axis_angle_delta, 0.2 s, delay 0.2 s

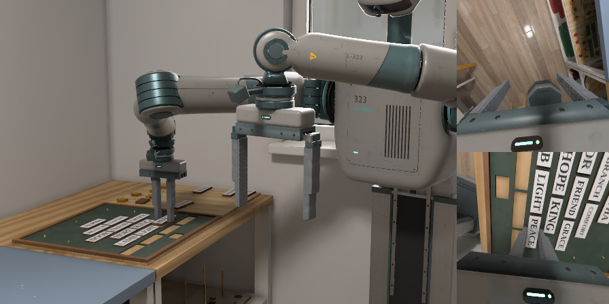R 241 -615 29, -1 1 -100, 26 -97 -1, 29. L 709 92 272, 0 0 -100, 0 -100 0, 128. Camera 1659 752 572, -77 -61 -18, -62 78 0

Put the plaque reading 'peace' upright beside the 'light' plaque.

right position: 0.0 0.0 -0.7; rotation: -0.89 -0.46 0.06 0.1; gripper: 2.2
left position: 0.0 0.0 0.0; rotation: -0.81 -0.04 0.58 0.1
